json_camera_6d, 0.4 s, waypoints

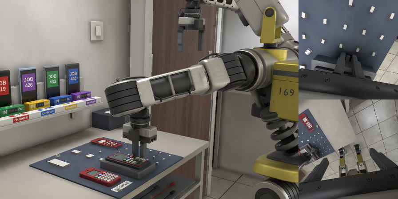R 167 -206 1362, -2 98 21, 73 -13 67, 110. L -35 207 1179, -3 98 20, 85 13 -51, 17. Base. Camera 466, 2 -98 -20
{"right": {"position": [0.167, -0.206, 1.362], "rotation": [-0.684, -0.165, 0.711, 0.729, -0.125, 0.673], "gripper": 0.110}, "left": {"position": [-0.035, 0.207, 1.179], "rotation": [0.528, -0.159, 0.834, 0.849, 0.128, -0.513], "gripper": 0.017}, "base": [0.000, 0.000, 0.000]}

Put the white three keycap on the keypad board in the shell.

{"right": {"position": [0.167, -0.206, 1.362], "rotation": [-0.684, -0.165, 0.711, 0.729, -0.125, 0.673], "gripper": 0.110}, "left": {"position": [-0.036, 0.207, 1.179], "rotation": [0.529, -0.159, 0.834, 0.848, 0.128, -0.514], "gripper": 0.008}, "base": [0.000, 0.000, 0.000]}
